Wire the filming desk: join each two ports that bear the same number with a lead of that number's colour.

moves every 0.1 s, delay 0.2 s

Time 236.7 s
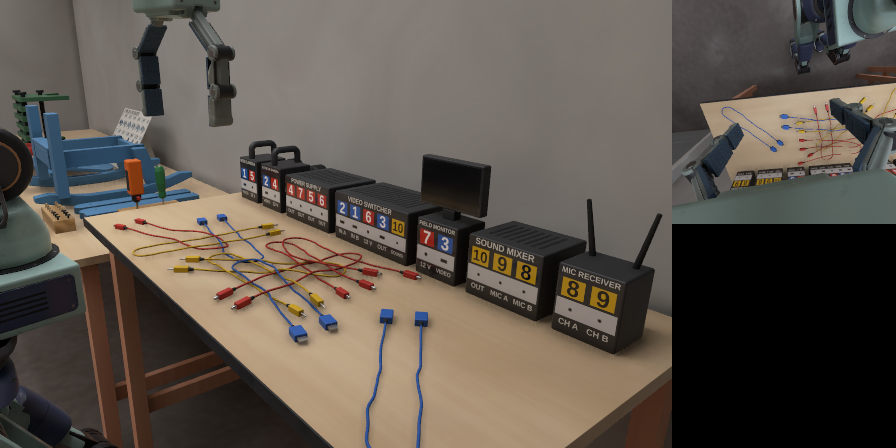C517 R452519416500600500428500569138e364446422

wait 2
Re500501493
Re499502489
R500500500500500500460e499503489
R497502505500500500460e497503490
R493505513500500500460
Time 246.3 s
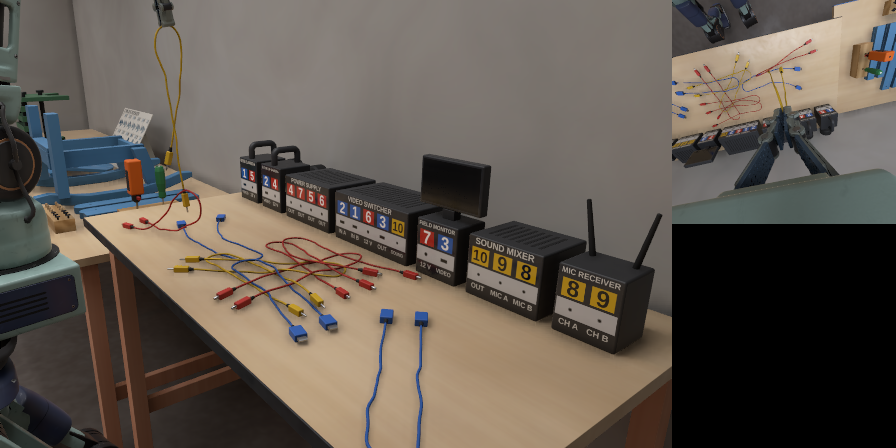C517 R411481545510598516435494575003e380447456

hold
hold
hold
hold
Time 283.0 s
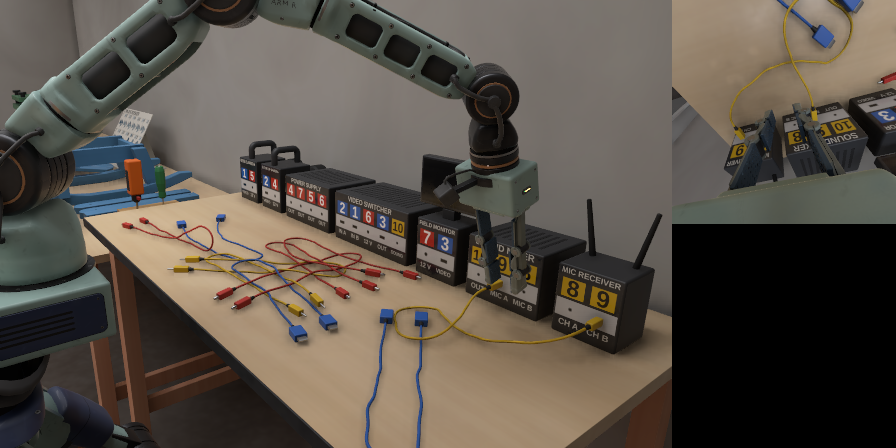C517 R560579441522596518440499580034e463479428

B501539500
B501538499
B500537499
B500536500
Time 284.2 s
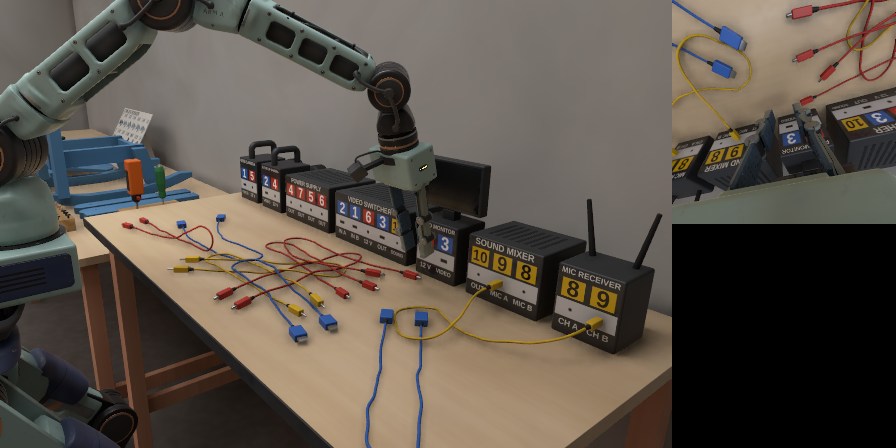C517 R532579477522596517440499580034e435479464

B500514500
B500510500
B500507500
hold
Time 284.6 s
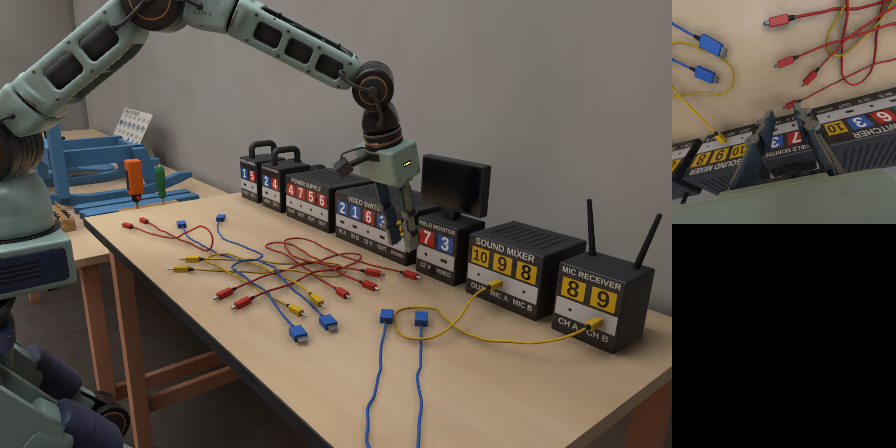C517 R527579484522596517440499580034e430479471

hold
hold
hold
hold
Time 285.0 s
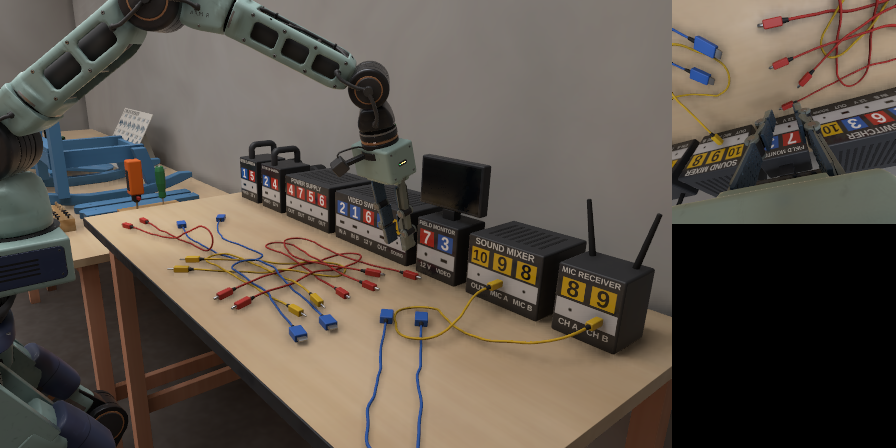C517 R526579485522596517440499580034e429479472

R494500506500498500500
R486500514500496500500
R473499526500493500500
R463499535500491500500
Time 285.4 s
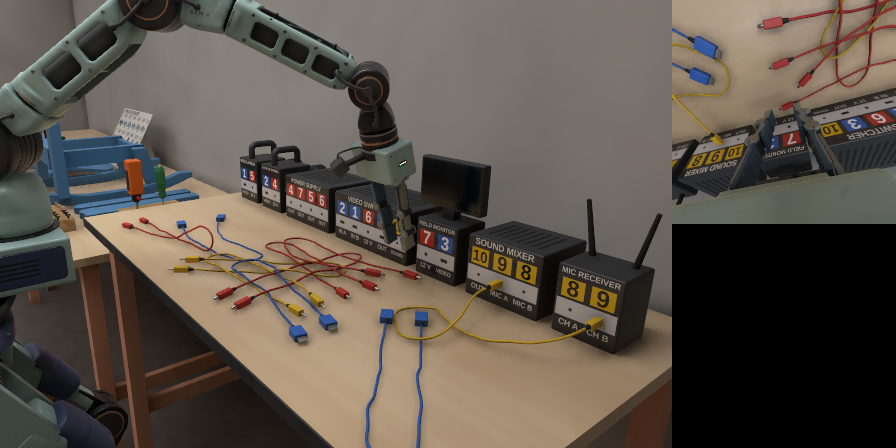C517 R525579486522596518439499580034e428479472

R458499541500489499500
R456499543500488500500
R455499544500487501500
R455499544501488501500
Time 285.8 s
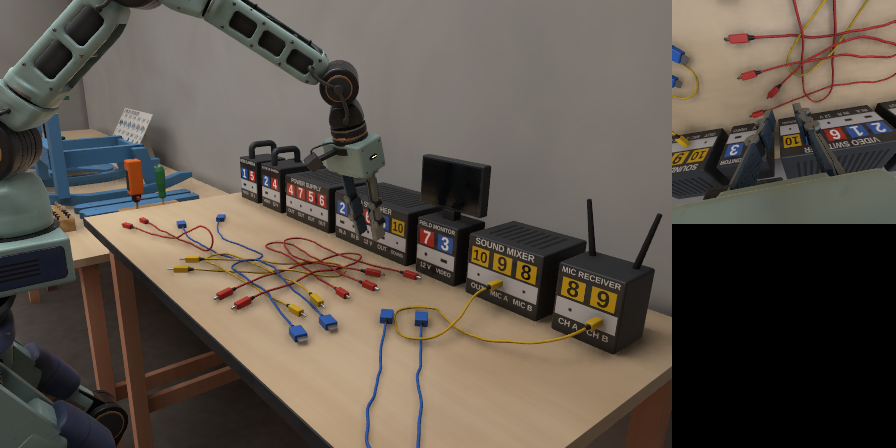C517 R511578500521596520430500571034e420469476

R456500543501488500500
R456500543500488500500
R455499545500487501500
R455499545501488501500
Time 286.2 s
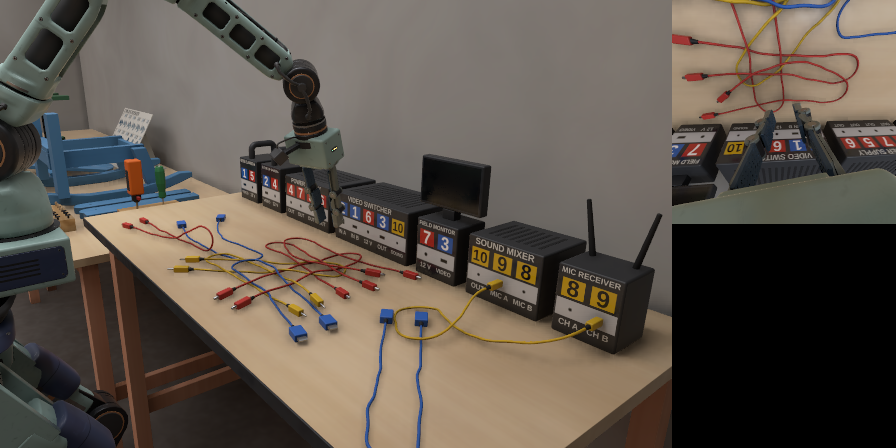C517 R491578519517596524418500557034e410462480

R455499544501488500500
R455499543500488500500
R455499543500488500500
R455500544501488501500
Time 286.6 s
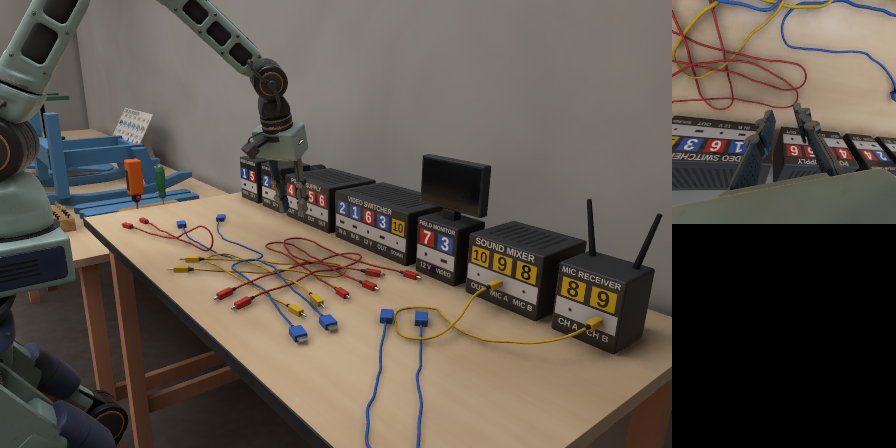C517 R471578539512595527409500541034e402457485

R455500544501488501500
R456499544500488500500
R455499544500487500500
R455499543501487500500
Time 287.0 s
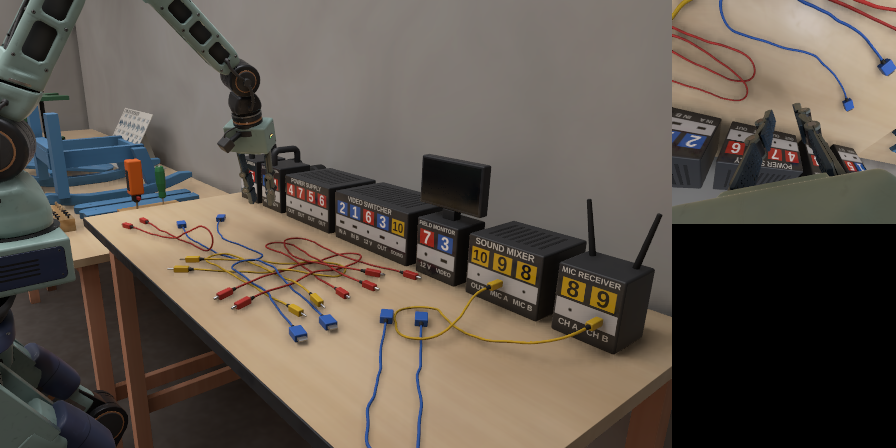C517 R451577558507595529403500523034e396455491

R457499542501488501500
R460501539500489501500
R470508529500492500500
R481515518501495500500
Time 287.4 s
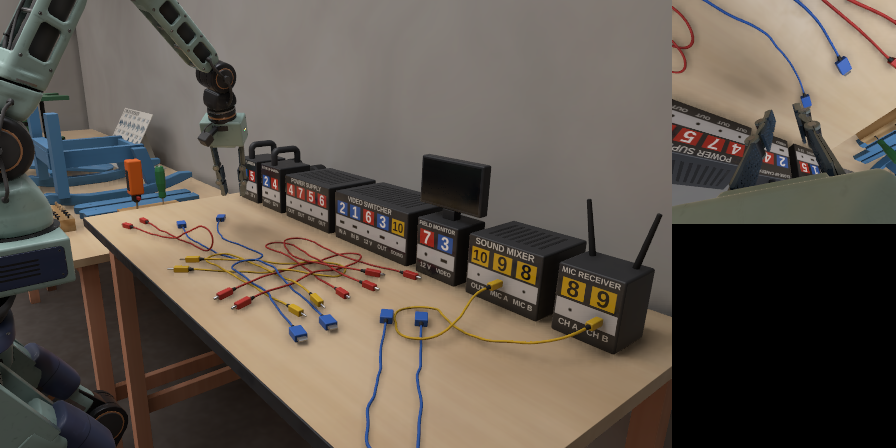C517 R432577577502595530400500504034e393456498

R491519508
R498519503
R501512500
R501505499
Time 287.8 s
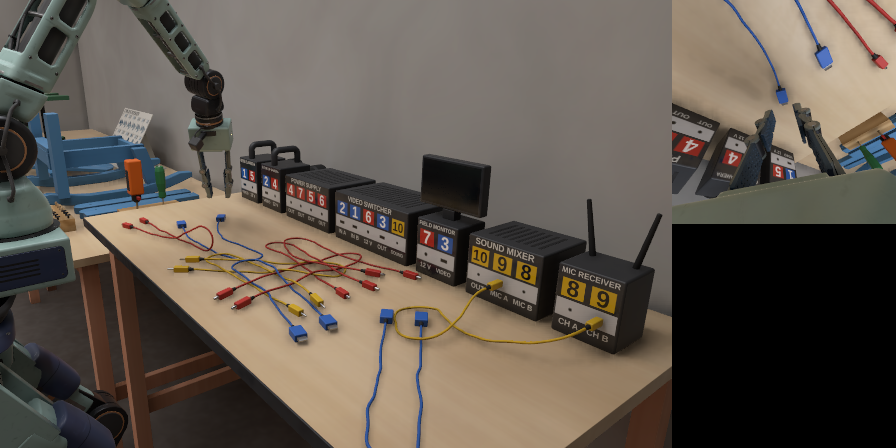C517 R422582586499595530400500496034e394458504

hold
hold
hold
hold
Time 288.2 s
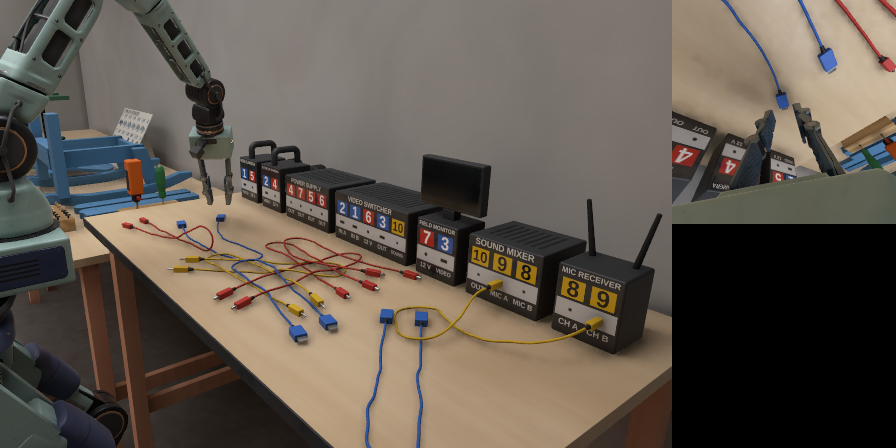C517 R422586585499595531400500496034e396460505

hold
R500509501
R500518502
R500523501499501500500
R500522500
R499516500
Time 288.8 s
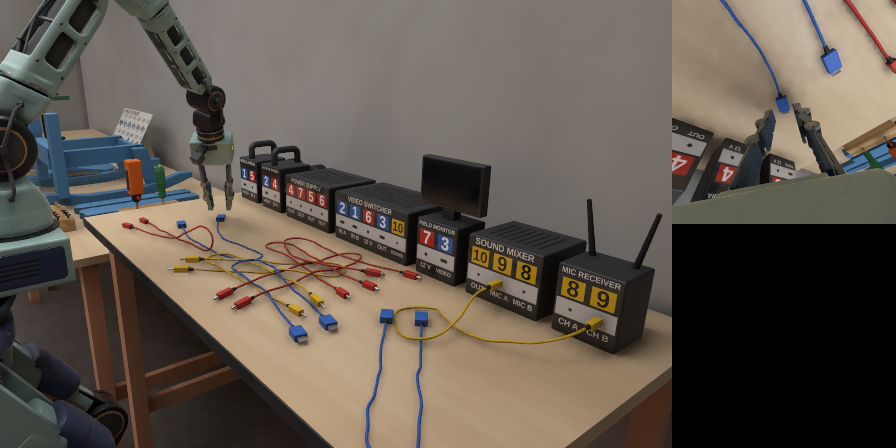C517 R422590586499595531400500496034e397461507

R500509500500500500466
hold
hold
hold
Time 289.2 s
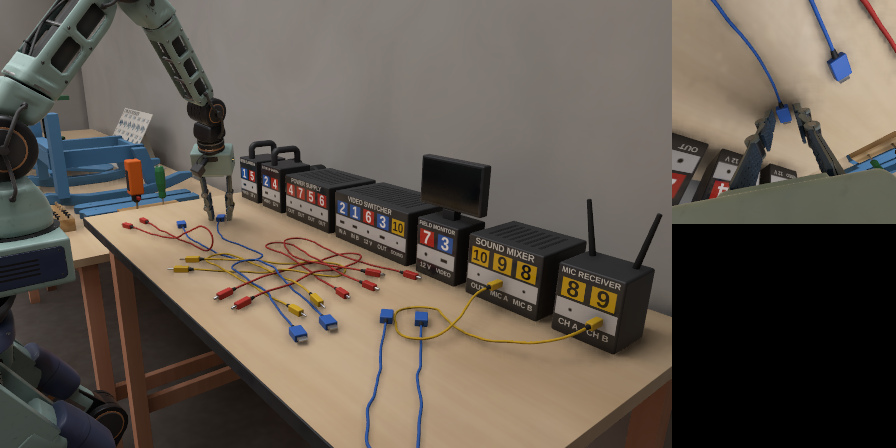C517 R422597586499595530400500497031e400465511

hold
hold
hold
hold
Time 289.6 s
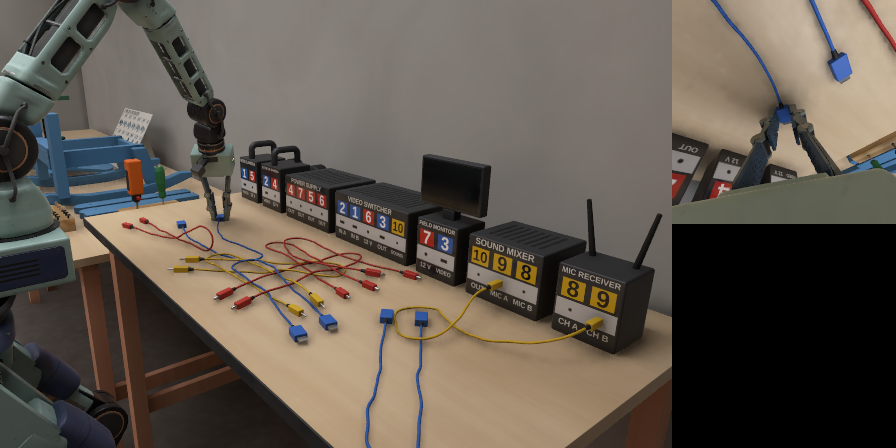C517 R422597586499595530400500497020e400465511

R500491500
R500480502
R498468507500504500500
R497462516500510500500
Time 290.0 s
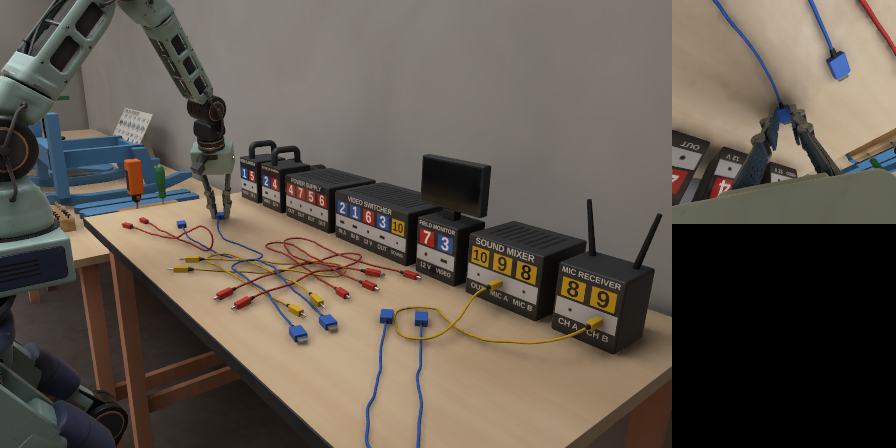C517 R422594586499595530400500497020e399464510

R494467533499519500500
R492477549499528500500
R491489559499534499500
R490495562500536499500
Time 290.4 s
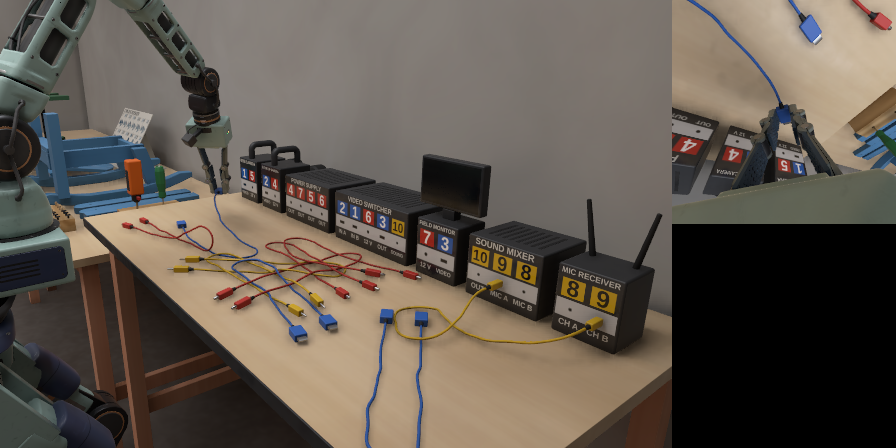C517 R421580596505596529402499518020e390460511

R490499560500536499500
R492502557501534499500
R498510547501525499500
R505518534501515500500
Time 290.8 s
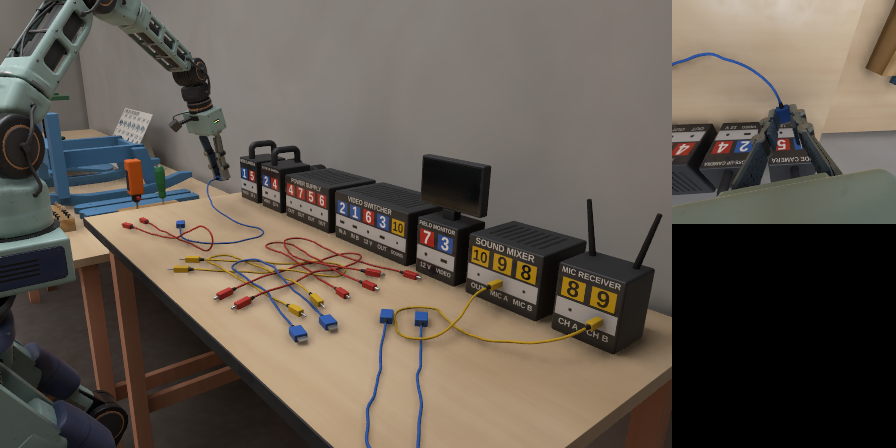C517 R417578623518596520425501566020e377470532

R510520520501507500500
R510517510501502500500
R507509505
R504503503501500500500
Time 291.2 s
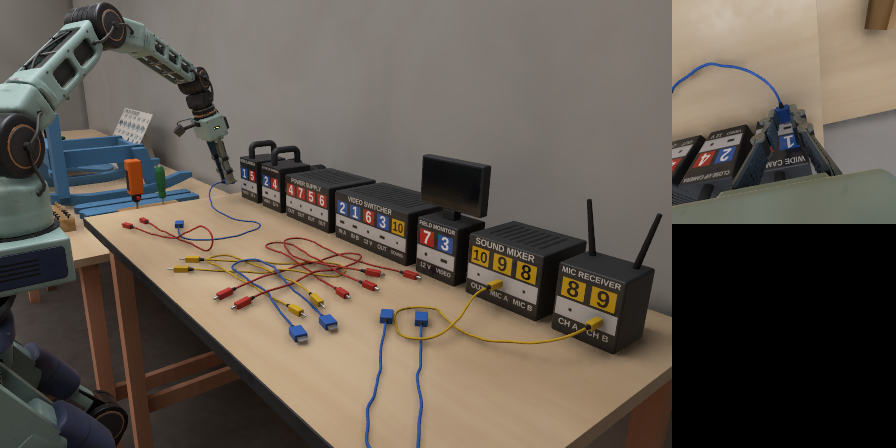C517 R419584635523596516439501579020e374486547

hold
R501500500
hold
hold
hold
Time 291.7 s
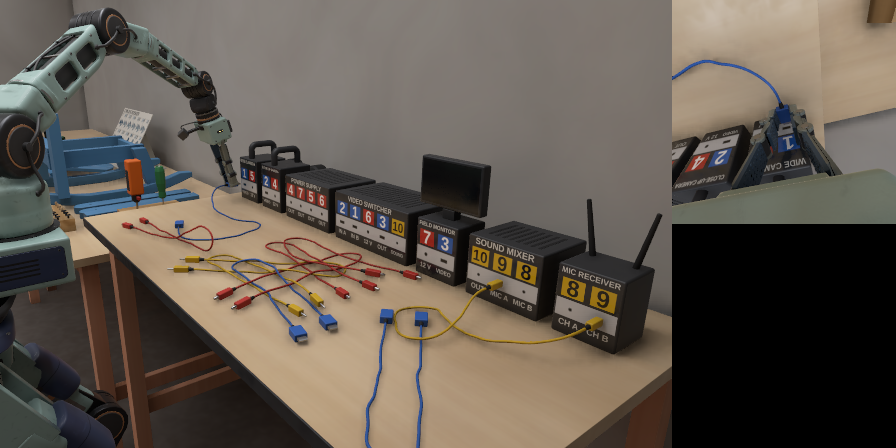C517 R421587637523596517440500580020e375489548

R504502500
R507503500500500501500
R507503501
R505501502
R504500503
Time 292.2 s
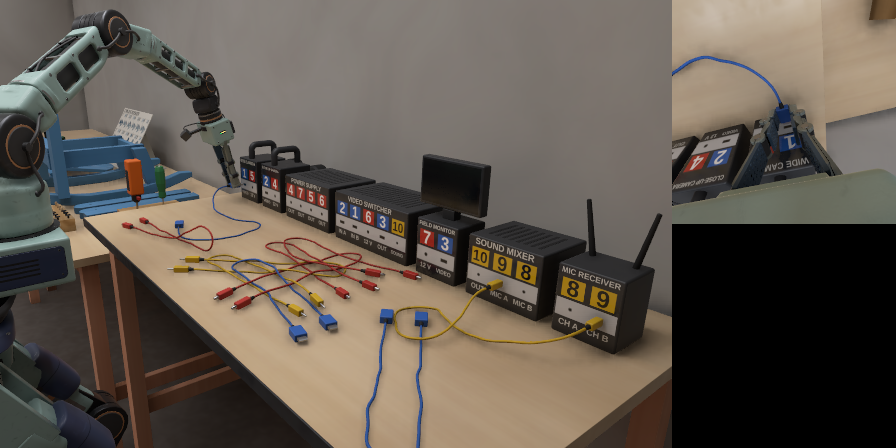C517 R423587637522596517440500580020e377489548

R505500503
R507500505
R509500507
R511500508
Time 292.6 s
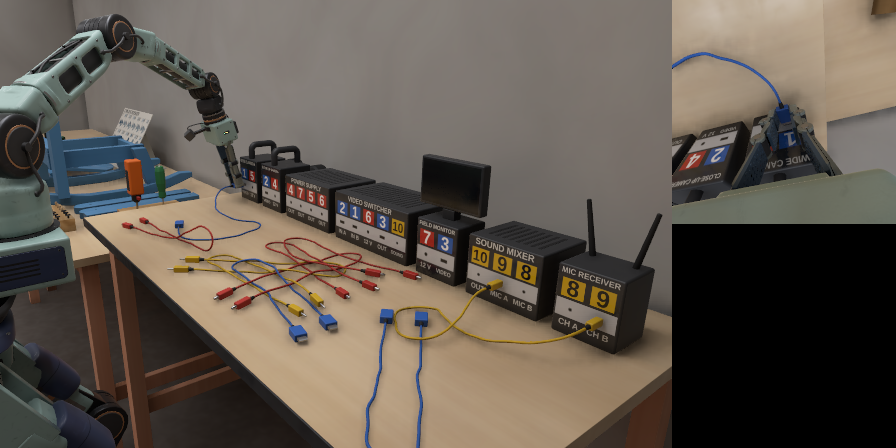C517 R425588638522596517440500580020e378491549

R512500509
R510500507
R509500506
R504500502
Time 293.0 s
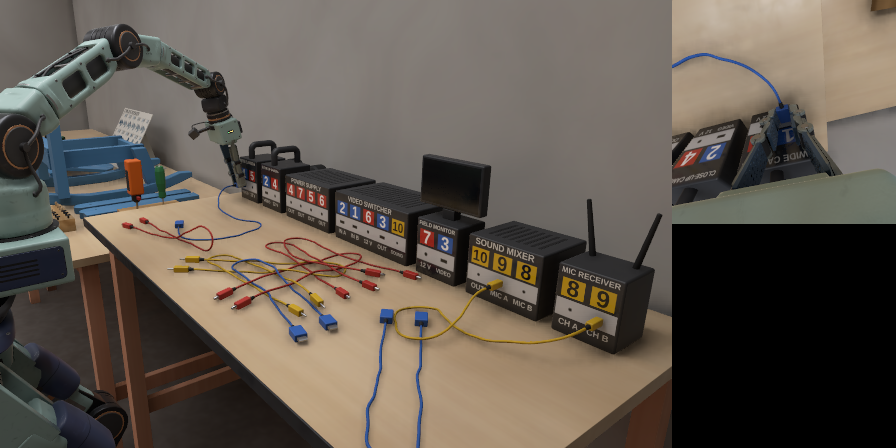C517 R426588640520597515440500580020e381496551

R499500499
R498500498
hold
hold
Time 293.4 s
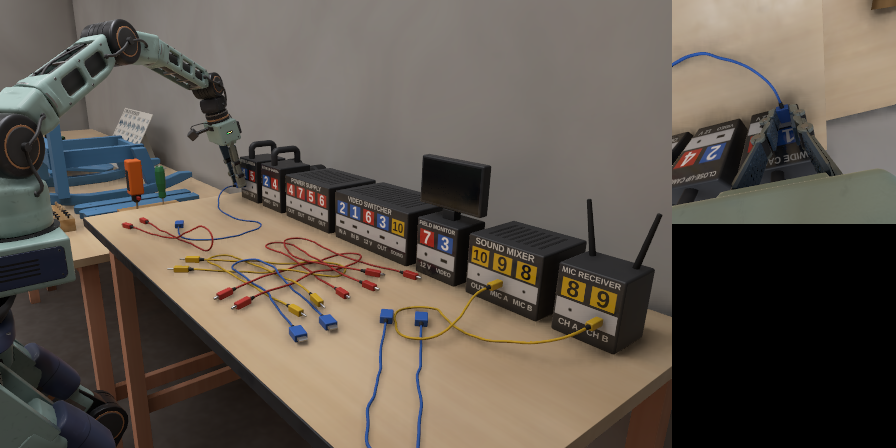C517 R426588639522596517440499580020e380494550

hold
hold
R499499498500501500514
hold
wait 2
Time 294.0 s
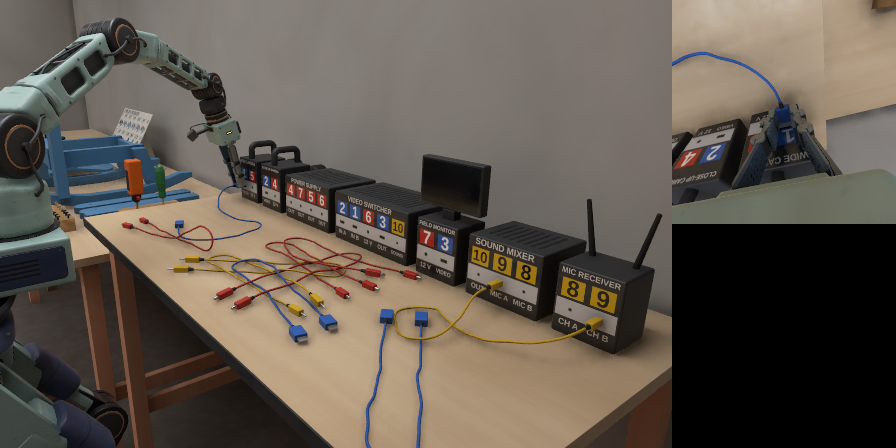C517 R426588639522596517440499580021e379493550

hold
hold
R496494497
R491486492500499500500
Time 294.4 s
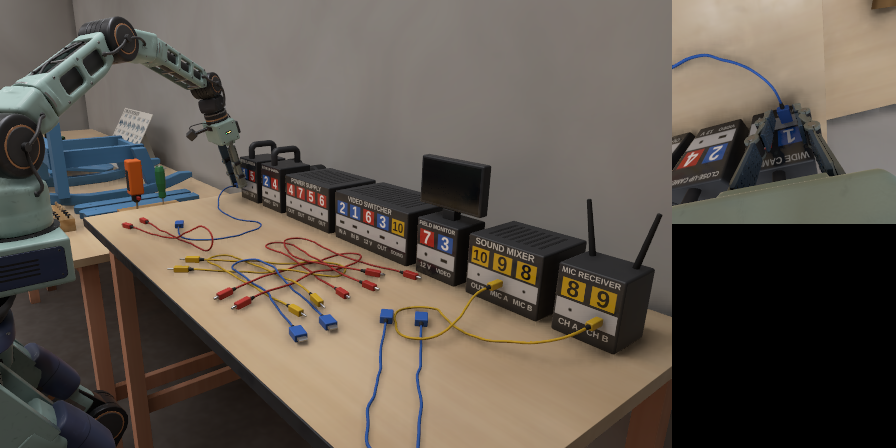C517 R426587639522596517440499580034e379493549

R485479483500496500500
R481478473500491500500
R480485459500482500500
R481493448500474500500
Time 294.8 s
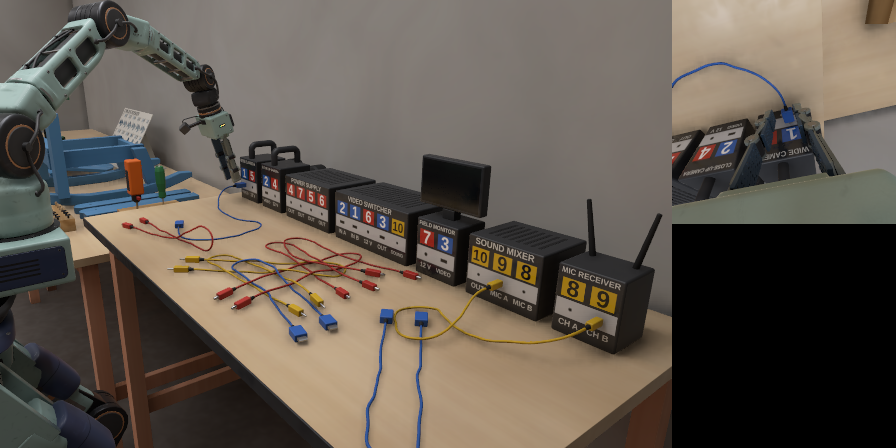C517 R421581634522596519437499577034e376485546

R481498440500470500500
R479500436499468500500
R479500434499466500500
R480500436499466500500
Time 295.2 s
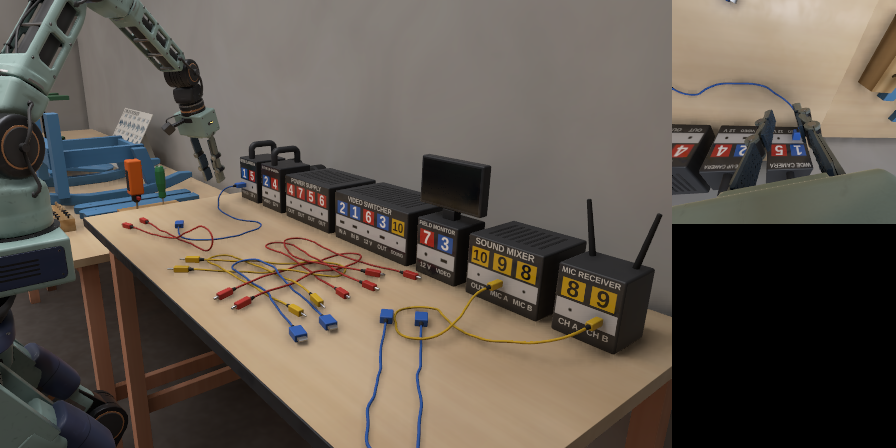C517 R412578610514595527411500546034e376464526

R480500437499467501500
R480502441500470501500
R485509456500477501500
R491516473499485501500
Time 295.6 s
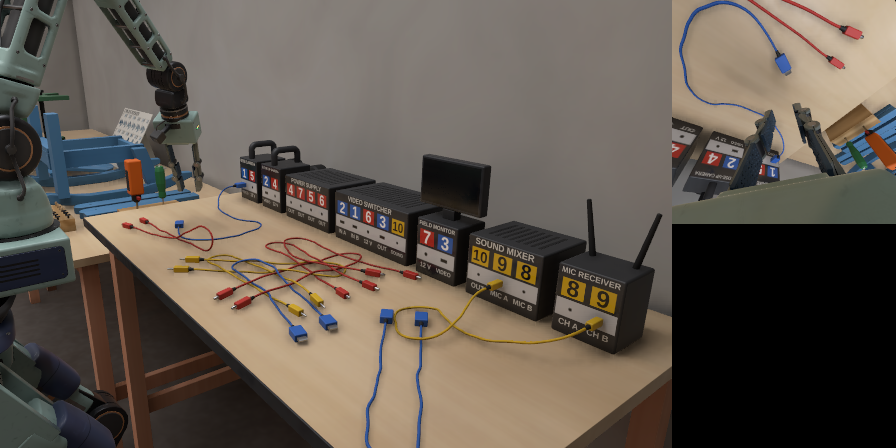C517 R404577586502595531400501504034e380452502

R496520488
R499519497499498501500
R500513500
hold
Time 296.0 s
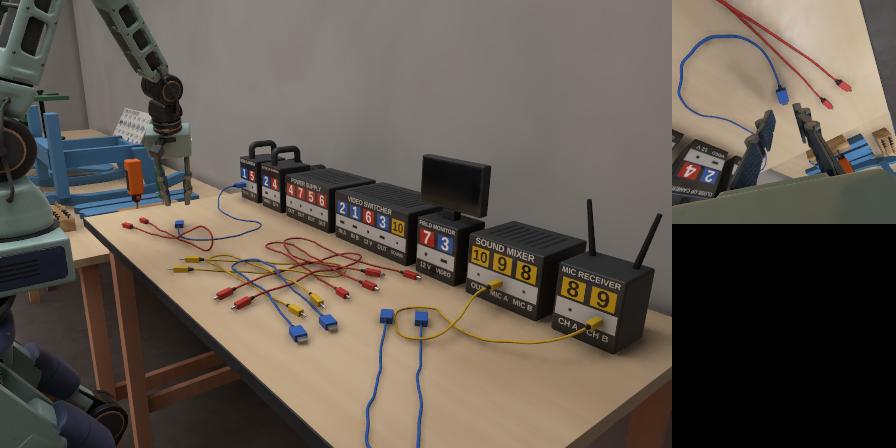C517 R400583572495595531402501480034e383451495

R500501499
hold
hold
hold
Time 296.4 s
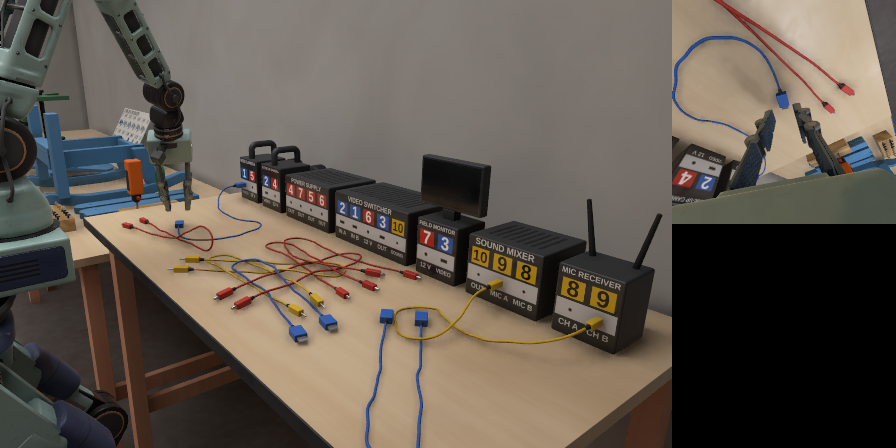C517 R400586572494595530402500479034e385452497

hold
R500509501
R499518501500501500500
R500523500
R500521500
R500515500
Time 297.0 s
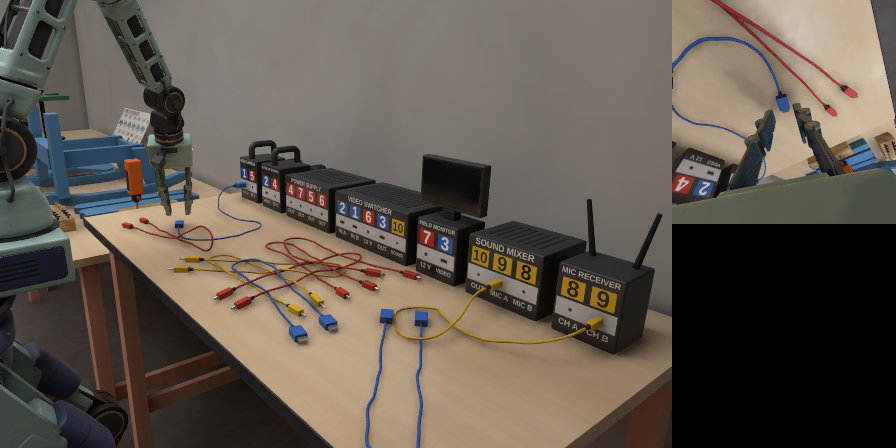C517 R399590572494595530402500480034e387454500

R500508500500500500466
R500503500
hold
R500500500
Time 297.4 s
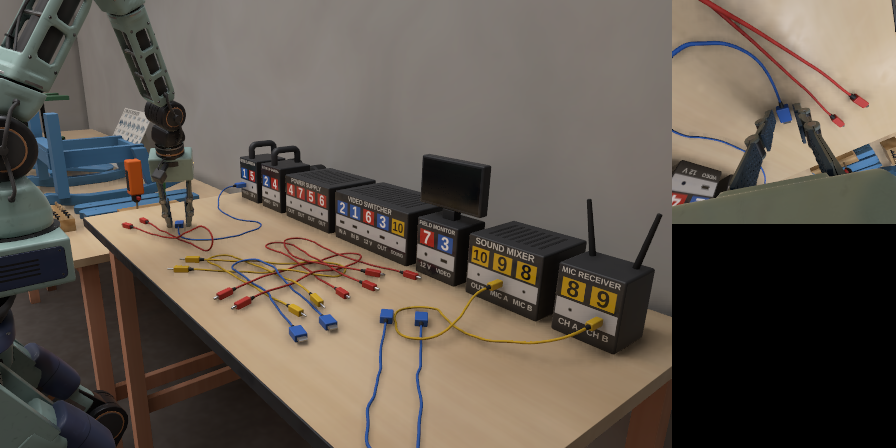C517 R399597572494595530402500480031e391457504

hold
hold
hold
hold
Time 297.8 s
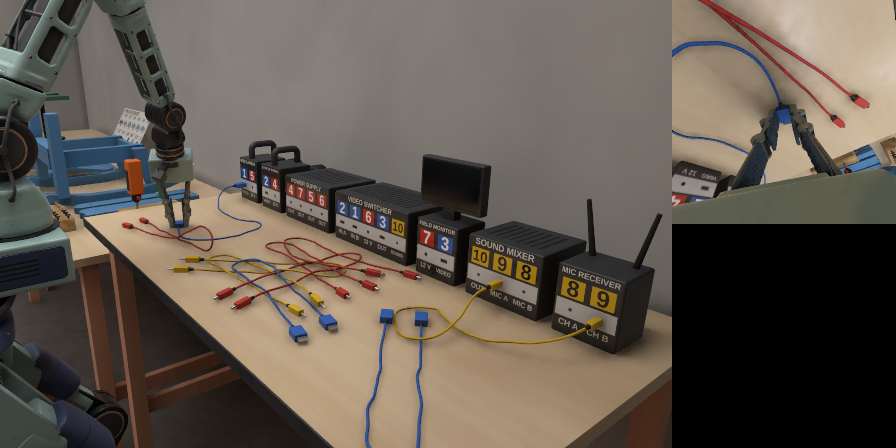C517 R399597572494595530402500480020e392457504

R500491500
R501480500
R507468497500502500500
R515462493500505501500
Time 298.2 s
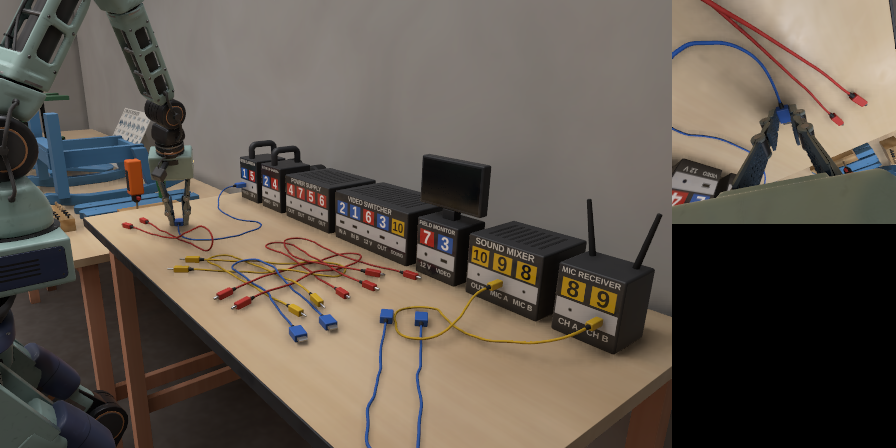C517 R399594572494595530402500480020e391456503

R530467485500511501500
R545478479500515500500
R555489476499518500500
R558497474499520500500
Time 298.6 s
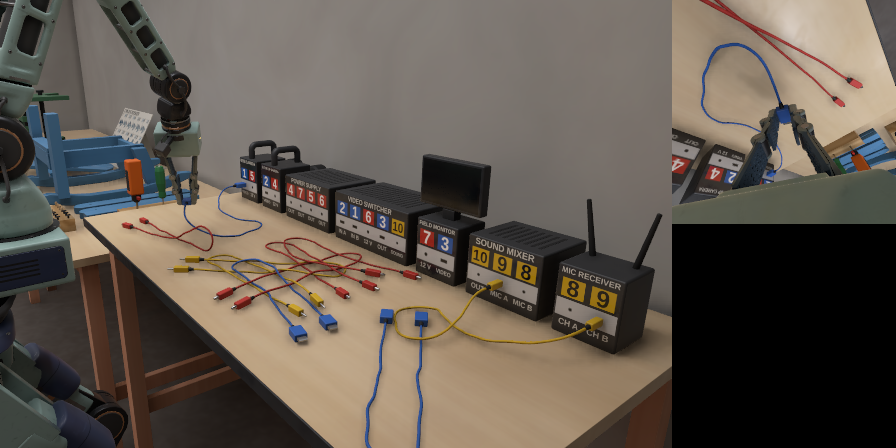C517 R409580568497595531400500492020e383451493

R558501473499520499500
R559500472499520499500
R559500472499520499500
R559501473499520499500
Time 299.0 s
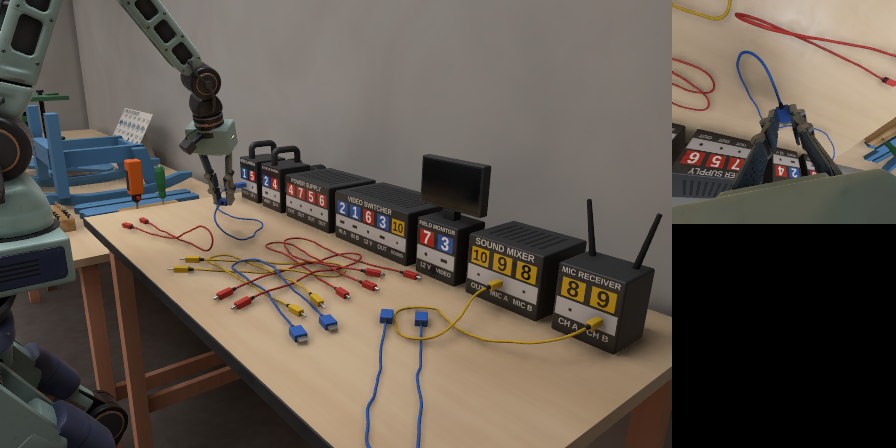C517 R434579556506595530402500521020e386451489

R558500473499520499500
R558500473499520500500e517509506
R559500473500520499500
R558500474500520499500
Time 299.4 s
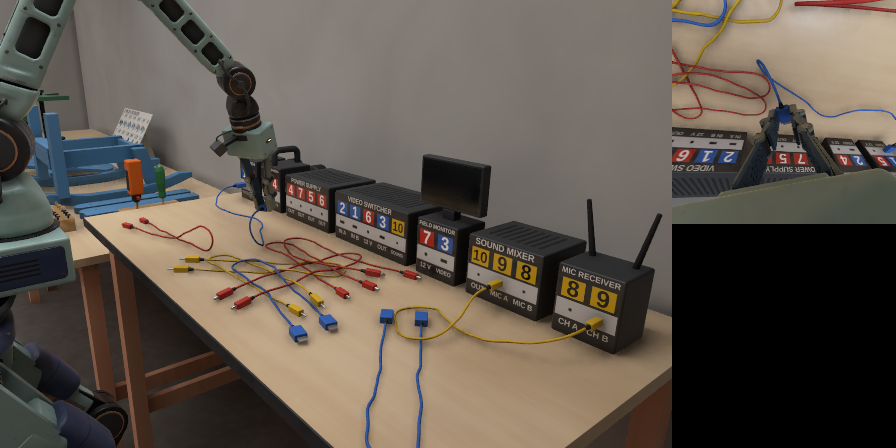C517 R457579546513596526411500546020e394454489

R555500474499519499500
R552502477499518499500
R544510487500513499500
R535518496500508499500
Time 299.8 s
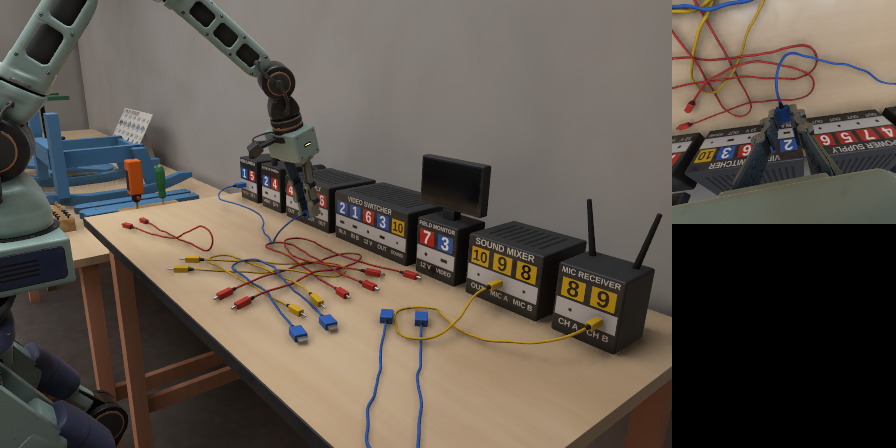C517 R485579533521596520431500572020e403459492

R522520503500504499500
R512516507
R506509506
R503503504
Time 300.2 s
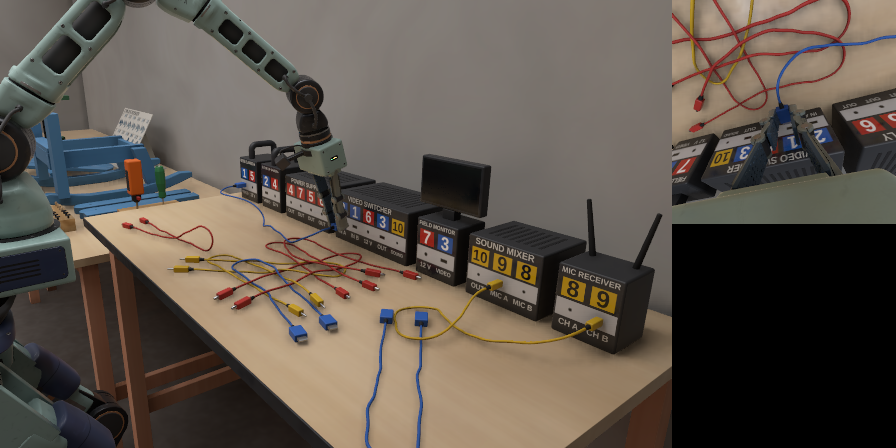C517 R498586531523596517440500580020e414468495

R501500502
hold
hold
hold
hold
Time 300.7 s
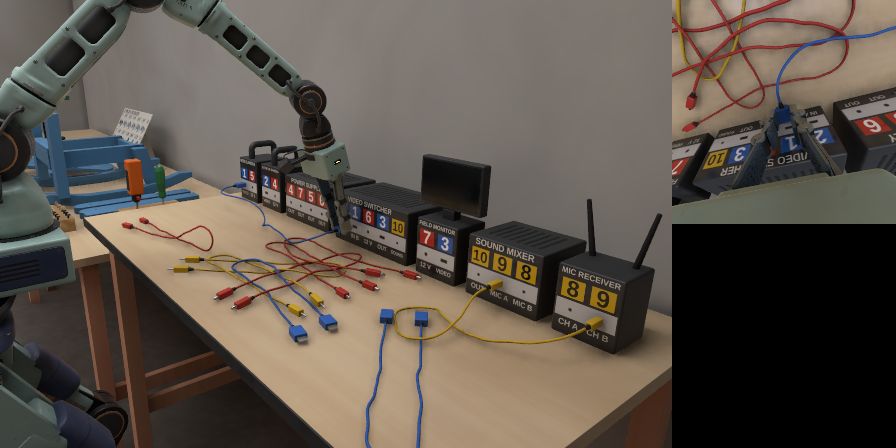C517 R500587533524596517440500580020e415470497

R502501502
R504501504
R505501505
R506500505500501500500
R509500506
R510500507
